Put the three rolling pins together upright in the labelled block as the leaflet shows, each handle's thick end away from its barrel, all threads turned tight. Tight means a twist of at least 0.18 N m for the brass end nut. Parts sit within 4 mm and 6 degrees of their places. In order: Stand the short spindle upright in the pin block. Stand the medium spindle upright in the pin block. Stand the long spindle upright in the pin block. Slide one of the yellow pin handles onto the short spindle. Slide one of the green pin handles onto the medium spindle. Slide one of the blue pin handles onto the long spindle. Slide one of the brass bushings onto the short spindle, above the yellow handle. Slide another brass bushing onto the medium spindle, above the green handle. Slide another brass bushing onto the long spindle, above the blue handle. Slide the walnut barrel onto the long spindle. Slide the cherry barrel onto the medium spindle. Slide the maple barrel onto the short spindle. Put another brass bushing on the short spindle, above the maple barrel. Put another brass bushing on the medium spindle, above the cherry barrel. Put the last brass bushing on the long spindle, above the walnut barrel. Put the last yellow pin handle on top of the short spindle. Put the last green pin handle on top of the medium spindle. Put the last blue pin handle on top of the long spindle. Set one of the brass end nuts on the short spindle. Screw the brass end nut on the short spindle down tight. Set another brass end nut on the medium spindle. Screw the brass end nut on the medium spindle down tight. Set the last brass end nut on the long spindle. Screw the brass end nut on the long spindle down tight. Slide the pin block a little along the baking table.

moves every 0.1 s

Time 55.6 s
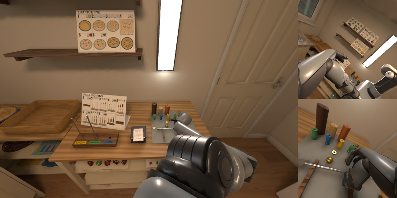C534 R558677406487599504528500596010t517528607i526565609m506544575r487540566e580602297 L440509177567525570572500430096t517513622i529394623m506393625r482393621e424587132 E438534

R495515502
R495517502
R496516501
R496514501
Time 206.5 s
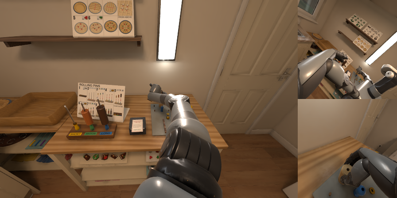C534 R531644459488594532593500536034t517520624i526570625m506572625r487540560e537577348 L440509177567525570572500431096t517513622i529394623m506393625r482393621e424587132 E438534

R500482500
R499476499e510483502
R497474498t501512498r500501499e509481502
R489469494t501514497i500494499m500493498r500501499
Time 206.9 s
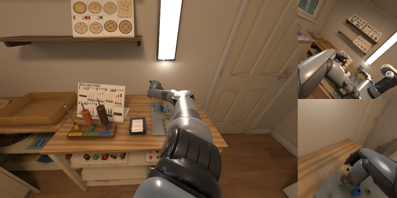C534 R530635459488594532593500536034t517520624i526569625m506572625r487542558e541571349 L440509177567525570572500430096t517513622i529394623m506393625r482393621e424587132 E438534

R479464490t501515497m500492498r500501499
R470464485499497500500t501516496i500493498r500501499
R464467483499494500500m500492497
R461471482500493500500t501515497
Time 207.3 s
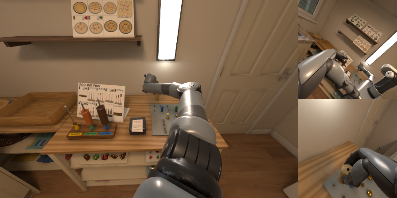C534 R518620453487594531592500540033t517521623i526570625m506572625r486543556e545560349 L440509177567525570572500430096t517513622i529394623m506393625r482393621e424587132 E438534

R459473481500493500500
R458475481499492500500
R458476481499492500500
R457477481500492500500
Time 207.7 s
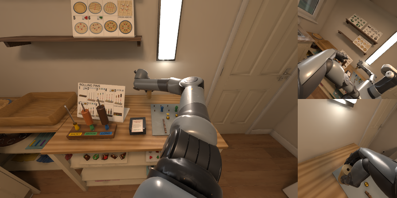C534 R500609444483594530587499550033t517521623i526569624m506572624r486543556e546555348 L440509177567525570572500430096t517513622i529394623m506393625r482393621e424587132 E438534

R456477481500491501500e493494502
R456478480499491501500
R457479480500491500500
R457480481500491500500
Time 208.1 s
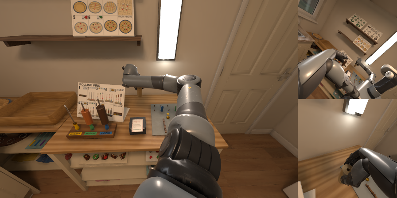C534 R480598436479594527579500561033t517521623i526569624m506572624r486543556e542554350 L440508177567525570572500430096t517513622i529394623m506393625r482393621e424586132 E438534

R457480481500491500500
R457480481500491500500
R456480480500491500500
R455481479500490500500
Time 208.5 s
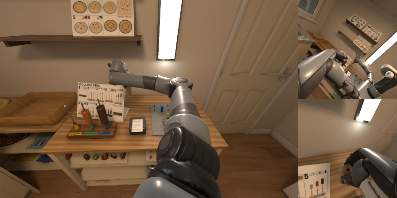C534 R461589427476594524570499571033t517521623i526569624m506572624r486543556e533558352 L440508177567525570572500431096t517513622i529394623m506393625r482393621e424586132 E438534

R456482479500490501500
R456482480500490501500e474503503
R456482480500490500500e471502502
R457483479500490500500e471501501
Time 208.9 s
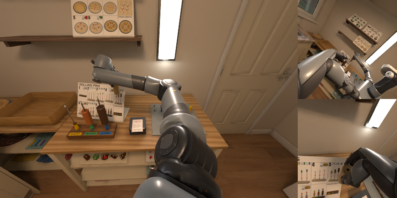C534 R441582418473594520558499581033t517521623i526569624m506572624r486543556e521560353 L440509177567525570572500431096t517513622i529394623m506393625r482393621e424587132 E438534

R455484478500489500500e471501499
R456485478500489500500e470500498
R456486477500489501500e470499497
R456488476500489501500e471500495
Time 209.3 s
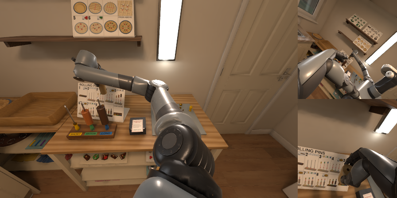C534 R421576408470594515544500590033t517521623i526569624m506572624r486543556e508561353 L440509177567525570572500431096t517513622i529394623m506393625r482393621e424587132 E438534

R456490475500489501500e469500494
R456493473500490500500e470498492
R457495472500490500500
R458499471500490501500
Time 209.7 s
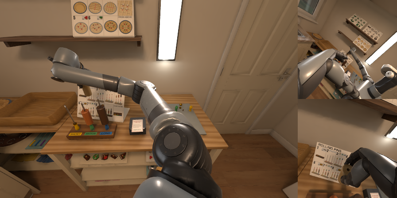C534 R402573396468594510529500596033t517521623i526569624m506572624r486543556e494560349 L440509177567525570572500431096t517513622i529394623m506393625r482393621e424587132 E438534

R460504469500491501500
R464508470500492500500
R468510472500494500500
R476510478500496501500
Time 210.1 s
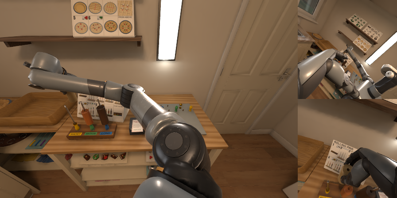C534 R385576383467594506518500598033t517521623i526569624m506572624r486543556e483561344 L440509177567525570572500431096t517513622i529394623m506393625r482393621e424587132 E438534

R484507485500497501500e491500495
R493503493
hold
R501500500
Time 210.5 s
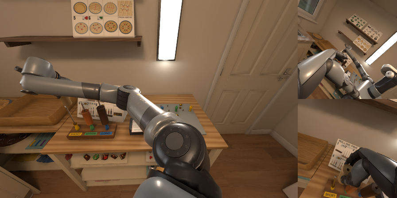C534 R381578379466594505515500599033t517521623i526569624m506572624r486543556e480562343 L440509177567525570572500431096t517513622i529394623m506393625r482393621e424587132 E438534

hold
R499500500
R493500502
R487500504500500499500
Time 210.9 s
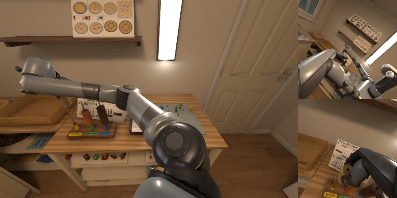C534 R380578380466594505515500599033t517521623i526569624m506572624r486543556e479561342 L440509177567525570572500431096t517513622i529394623m506393625r482393621e424587132 E438534

R484500504
R484501504500500499500
R489502503
R494504502
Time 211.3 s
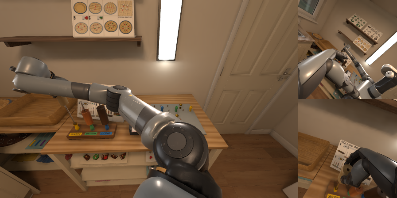C534 R374579381468595504515501599033t517521623i526569624m506572624r486543556e472559337 L440509177567525570572500431096t517513622i529394623m506393625r482393621e424587132 E438534

R498505501500500500500
R500505500
R501506500
R500505500
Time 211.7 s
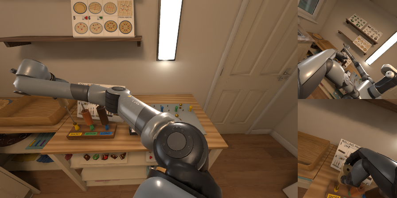C534 R373581382468595504515501599033t517521623i526569624m506572624r486543556e471560336 L440509177567525570572500431096t517513622i529394623m506393625r482393621e424587132 E438534

R500504499
R500504499
R501502500
hold
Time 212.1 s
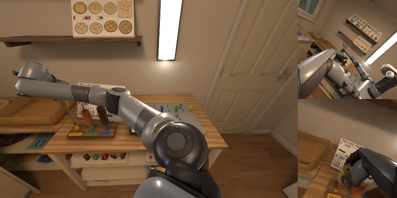C534 R373583382468595504515500599033t517521623i526569624m506572624r486543556e472561336 L440509177567525570572500431096t517513622i529394623m506393625r482393621e424587132 E438534

hold
hold
R500510500
R500520500
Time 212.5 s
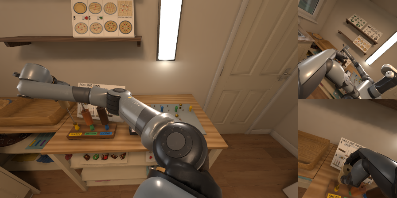C534 R373586382468595504515501599033t517520623i526569624m506572624r486543556e472562337 L440509177567525570572500431096t517513622i529394623m506393625r482393621e424587132 E438534

R500528500
R500530500
R500531500e504511501
R500530500
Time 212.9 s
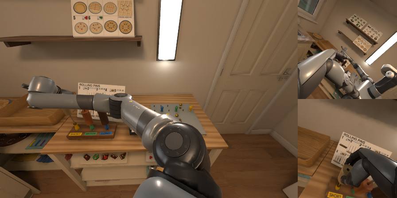C534 R373599382468595505515500599033t517520623i526569624m506572624r486543556e473567337 L440509177567525570572500431096t517513622i529394623m506393625r482393621e424587132 E438534

R501531500
R501531499t500516497i500494499
R500530500
R500528500
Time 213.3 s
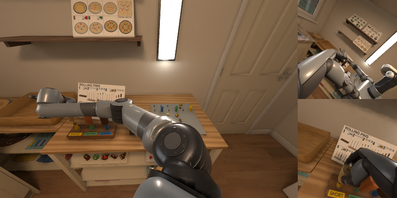C534 R373613381468595504515501599034t516521623i526569625m506572624r486543556e474573336 L440509177567525570572500431096t517513622i529394623m506393625r482393621e424587132 E438534

R500522499
R501516500
R501511500
R500509500
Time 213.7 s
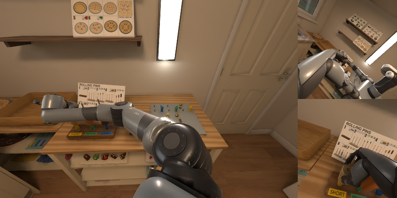C534 R373620382468595504515500599034t515521623i526569625m506572624r486543556e474577335 L440509177567525570572500431096t517513622i529394623m506393625r482393621e424587132 E438534

hold
R500501500
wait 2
R501500500t501508499i500497500m500495499
Rt499500500i500499500m500499500
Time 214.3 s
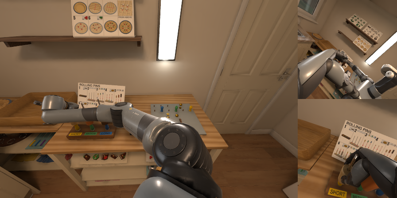C534 R373620381468595505515500599034t516521623i526570625m506572624r486543556e474577334 L440509177567525570572500431096t517513622i529394623m506393625r482393621e424587132 E438534

R500499500t500499500i500501500m500501500
R500497500t500499500i500502500m500502500
R500490500t500499500i500503500m500502500
R500482500t500498500i500503500m500503500
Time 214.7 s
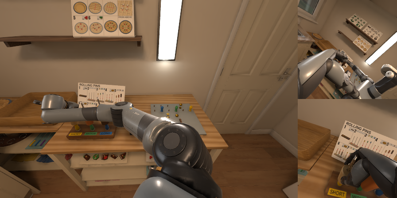C534 R373618382468595505515500599038t515519624i526572625m506575625r486543556e474577335 L440509177567525570572500430096t517513622i529394623m506393625r482393621e424587132 E438534

R500474499t501492500i501509500m500508500r500499504e500487505
R500468499t501491500i501511500m500509500r500497506
R500459500r500497507
R500454499t501497500r500499505
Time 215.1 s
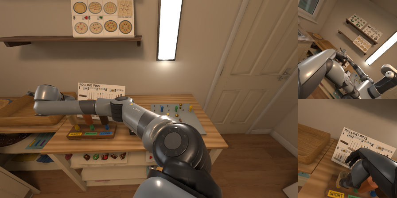C534 R373604381468595505515500599056t516510624i527583625m506583625r487540562e474570337 L440509177567525570572500430096t517513622i529394623m506393625r482393621e424587132 E438534

R501452500r500500504
R500455500
R500466500r500500502
R499478501e497486499
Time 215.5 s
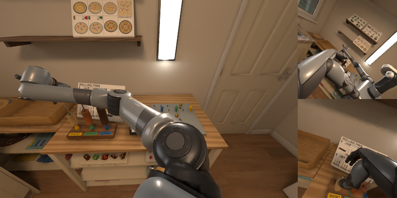C534 R373586381468595504515501599058t517509624i527584625m506584625r487540566e472563337 L440509177567525570572500430096t517513622i529394623m506393625r482393621e424587132 E438534

R500489502
R500496501
hold
hold
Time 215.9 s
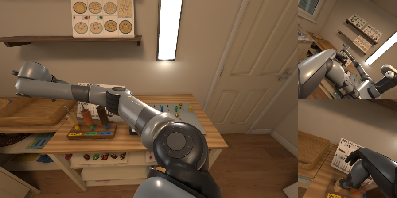C534 R373583381468595504515501599058t517509624i527584625m506584625r487540567e472561337 L440509177567525570572500430096t517513622i529394623m506393625r482393621e424587132 E438534

R508493493
R517485486
R525481480
R529481476
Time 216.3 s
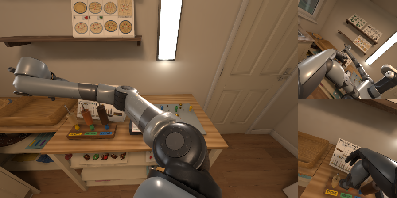C534 R381577375467594505515500599058t517509624i527584625m506584625r487540567e478561341 L440509177567525570572500430096t517513622i529394623m506393625r482393621e424587132 E438534

R524485479
R515491485
R507496493
R502499498
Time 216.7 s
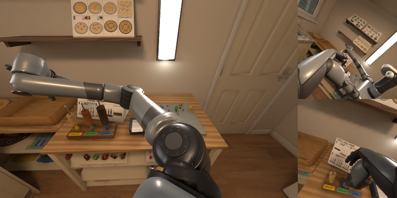C534 R386573369467594505515500599058t517509624i527584625m506584625r487540567e483562344 L440509177567525570572500430096t517513622i529394623m506393625r482393621e424587132 E438534

R500500500
hold
hold
B493500500
B480500500
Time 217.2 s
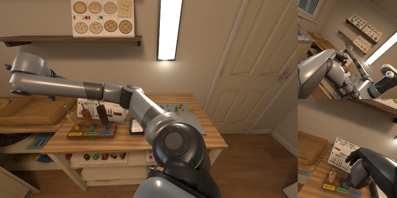C534 R387573369468595504515501599058t517509624i527584625m506584625r487540567e484562344 L440509177567525570572500430096t517513622i529394623m506393625r482393621e425587132 E438534

B466500499
B455500497
B447500496
B441500497
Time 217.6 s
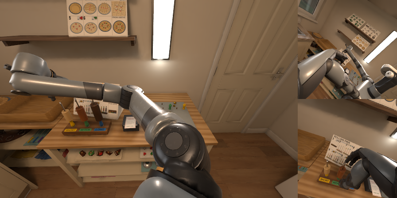C534 R386573369468595504515500599058t517509624i527584625m506584625r487540567e483562344 L440509177567525570572500430096t517513622i529394623m506393625r482393621e424587132 E438534

B440501497
B443501498
B449501499
B458500501
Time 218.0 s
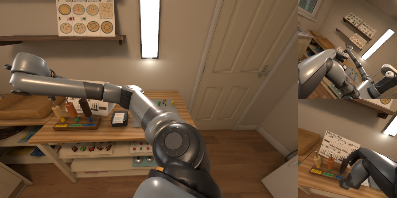C534 R386573369468594504515500599058t517509624i527584625m506584625r487540567e482562344 L440509177567525570572500431096t517513622i529394623m506393625r482393621e423587133 E438534

B469500501
B482500501
B494500499
B501500495
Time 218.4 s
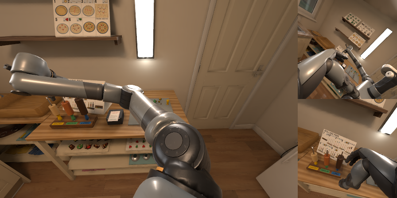C534 R386572369467594505515500599058t517509624i527584625m506584625r487540567e482562345 L440509177567525570572500431096t517513622i529394623m506393625r482393621e423587133 E438534

B501500488
B500500479
B500500471
R504498500 B500500464
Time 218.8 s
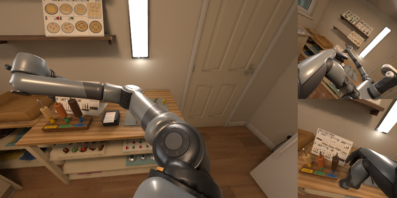C534 R386573369468595505515500599058t517509624i527584625m506584625r487540567e483562344 L440509177567524570572500430096t517513622i529394623m506393625r482393621e424587132 E438534

L500500502 B500500458
B500500452
R500501502 B500500446
B500500441
